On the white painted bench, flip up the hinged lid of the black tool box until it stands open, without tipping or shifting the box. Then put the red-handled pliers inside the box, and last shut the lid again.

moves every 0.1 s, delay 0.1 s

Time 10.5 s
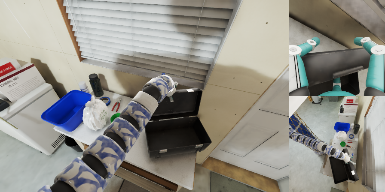C544 R542643409528575560593495463089t500447647i546526647m455526646e485595312

R497463483
R493460475t500501500i498499500m501499500
R484459470499498499500i499500500m500500501
R474464471497496499500m501500500
R460471489495493499500t500501500i499500500
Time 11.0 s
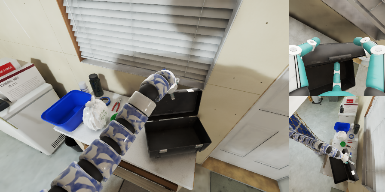C544 R541630402528575560593495463088t500448647i545526647m455526647e481596309

R450477511494490498500m500500499
R443483529492488498500t500505500i494496500m505496500
R440486536492487498500t500502500i498499500m501499500
R439486538492486498500t500506500i493496500m508495500
R438485537493486498500t500499500i501500500m500501500
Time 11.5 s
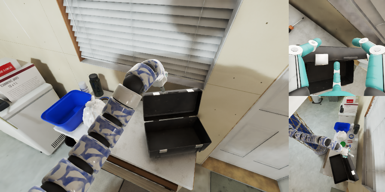C544 R522621405522579557597490476081t500451647i542524647m458524647e470591315

R438486536493486498500t500499500m499501500e484466523
R437487535494486498500i502501500
R438486533494486497500
R436487532495486497500
R436487531495486497500
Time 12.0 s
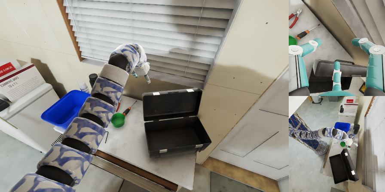C544 R497616421514584553599486497080t500451647i542524647m458524647e462578326

R436487530495485497500t500501500
R434489529495485497500e483460523
R435486528496485497500e483457524
R434488527496485497500e480456526
R435487527497485497500e474454528
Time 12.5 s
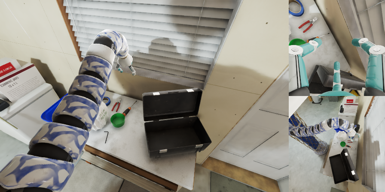C544 R470612434507587549596481519080t500452647i542524647m458524647e454563335

R436488526497486497500
R439489525497486497500
R446491521497488497500
R455490517498490498500e467476523
R470493511499494498500e477490515
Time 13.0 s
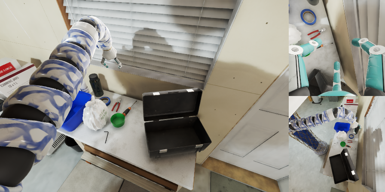C544 R445608446502589545589479539080t500452647i542524647m458524647e441545347

Re486499509
hold
R497499499
hold
R498498499500500500500
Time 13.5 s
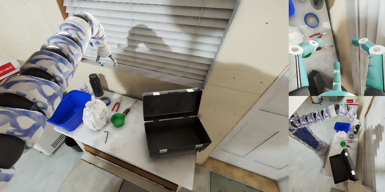C544 R438607449500590544587478544080t500452647i542524647m458524647e435543351

hold
hold
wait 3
R499499498
R500499497
hold
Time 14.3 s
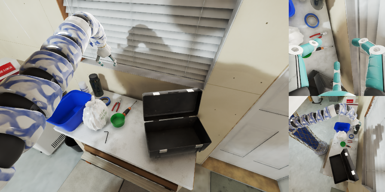C544 R438606449500590544587478544080t500452647i542524647m458524647e435543351

R499499498
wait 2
R498499499
R498502499
R498505499e499506502
R498510499
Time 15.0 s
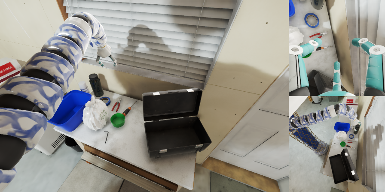C544 R438607448500590544587478544080t500452647i542524647m458524647e435544350

R499515499e500514501
R499519499e500518501
R499524498e500524501
R498527499e500527501
R498531499e500530501
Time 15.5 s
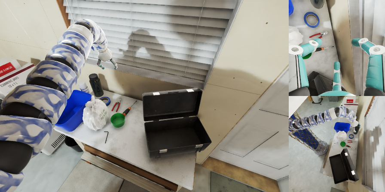C544 R438614448500590544587478544080t500452647i542524647m458524647e435551350

R498533499e499531502
R498531499e499530501
R498529499e499528501
R498528499e500529501
R499528499e499528501
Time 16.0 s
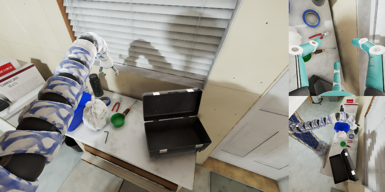C544 R438627448500590544587478544080t500452647i542524647m458524647e435564350

R499528499e499528501
R499528499e499527501
R498528499e500529501
R498529499e500529501
R498529499e499529501
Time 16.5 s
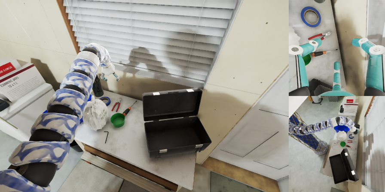C544 R438639448500590544587478544080t500452647i542524647m458524647e435576350

R499529499e499528501
R499529499e499529501
R498529499e499529501
R498529499e500530501
R498529499e500529501
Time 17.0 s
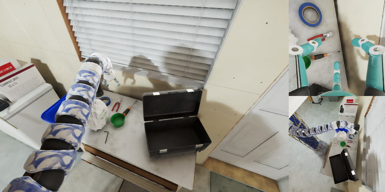C544 R438652448500590544587478544080t500452647i542524647m458524647e435589350

R499529499e499530502
R499529499e499528501
R499528499e499529502
R498527499e500527501
R498527499e500527501
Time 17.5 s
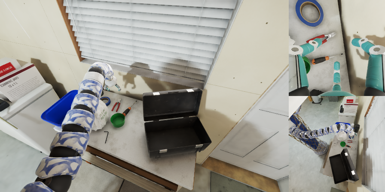C544 R438665448500590544587478544080t500452647i542524647m458524647e435601350

R498528499e500527501
R499528499e500528501
R499529499e499528501
R499529499e499529501
R498529499e499529501
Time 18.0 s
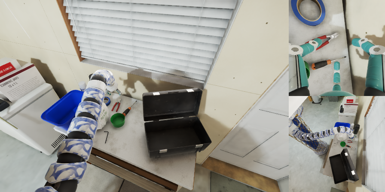C544 R438677448500590544587478544080t500452647i542524647m458524647e435613350

R499528499e500529501
R499527499e499527501
R499525499e499526501
R498521500e499523502
R498517500
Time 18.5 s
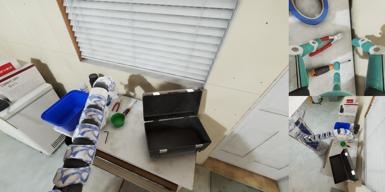C544 R438689448500590544587478544080t500452647i542524647m458524647e435625350

R498512499e500513501
R499507499e501509501
Re500505501
hold
hold
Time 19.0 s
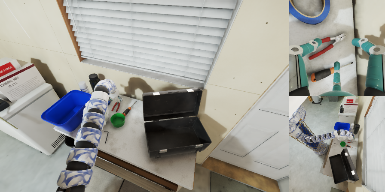C544 R438693448500590544587478544080t500452647i542524647m458524647e435631350

hold
hold
hold
R496513499
R494525498500499500500
R492535498
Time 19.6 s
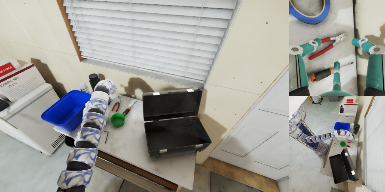C544 R438694448500590544587478544080t500452647i542524647m458524647e435632350

R493535498
R495532498
R497528498t500506500i495497500m505497500
R498519499t500512500i490494500m510494500
R499510499t500512500i490494500m510494500
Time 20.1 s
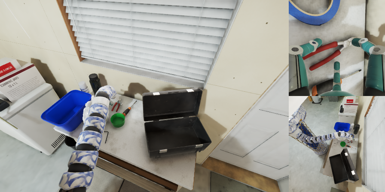C544 R436708448500590544587478545078t500453647i541524647m459524647e434641350

Rt500512500i489494500m510494500
R499501499t500508500m501499500
Rt500502499i497498499m505497499
Rt500506497i493496496m511492496
Rt500510496i488493495m518488494
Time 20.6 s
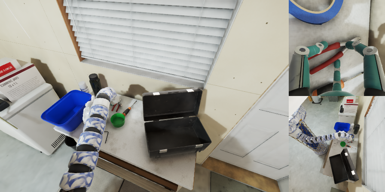C544 R436711448500590544587478545053t500467647i528516647m467520647e434643350

Rm516489495
R499493499t500513496i491495497m517487494
R499486499t500514496m514485494
R499477499m512484495e502485501
R499472499e500481501
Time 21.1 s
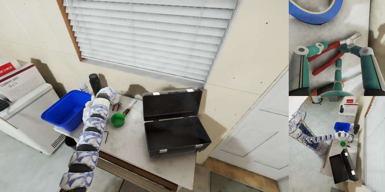C544 R436710448500590544587478545039t500467646i514508641m473521646e434642350

R499470499
R498474499m511482494
R498481499
R498489499
hold
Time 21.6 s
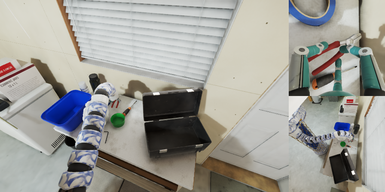C544 R436700448500590544587478545039t500468646i514508641m472521646e434636350

Ri500500501m511481494
hold
hold
hold
hold
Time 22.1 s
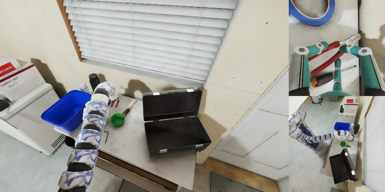C544 R436699448500590544587478545039t500467646i514508642m471520646e434635350

hold
R498499500
hold
Rm511481494
R499498499
hold
